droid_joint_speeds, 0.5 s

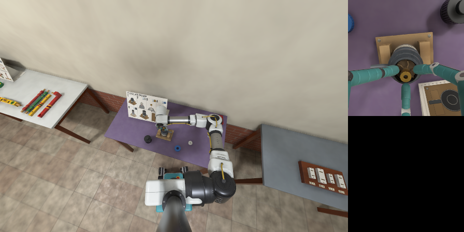R joints 71 16 -91 103 71 -88 51, 494 74 160, 0 0 -100, 81 59 0, 27, tips 0 -19 199, 18 10 200, -17 10 200. Torso joints 489. Base. Camera 43 -6 1216, 48 -1 -88, -3 -100 0

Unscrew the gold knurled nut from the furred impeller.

[-0.20, -0.03, 0.23, -0.01, -0.15, -0.19, 1.98, 0.89, 0.000, 0.007, 0.002, -0.011, -0.006, 0.000, 0.010, -0.006, 0.000, -0.001, 0.000, 0.000, 0.000]
